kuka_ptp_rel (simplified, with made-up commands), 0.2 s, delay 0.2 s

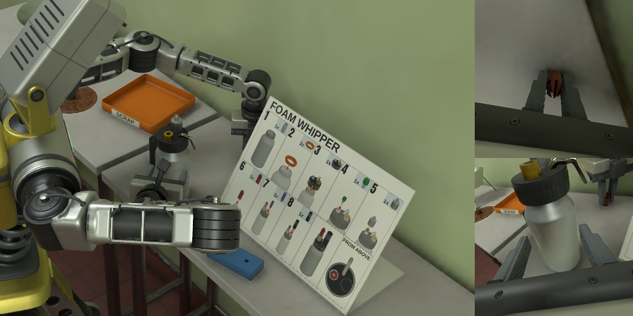R joints 104 32 -135 142 146 49 120, 326 40 118, 45 86 -24, 89 -46 0, 66. L joints 91 22 -103 56 98 -80 -76, 581 178 19, 0 0 -100, 95 -32 0, 19. Torso joints 426. Base. Camera -15 -1306 1262, 28 74 -62, 95 -31 5

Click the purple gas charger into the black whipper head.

R: PTP_REL {A1 5.46, A2 2.65, A3 -0.80, A4 -3.16, A5 -2.35, A6 -14.76, A7 4.00}
R: GRIP(32.5)
L: PTP_REL {A1 1.87, A2 1.02, A3 0.49, A4 2.03, A5 0.60, A6 -1.54, A7 1.39}
L: GRIP(10.2)
SET_torso({t1 -1.3})
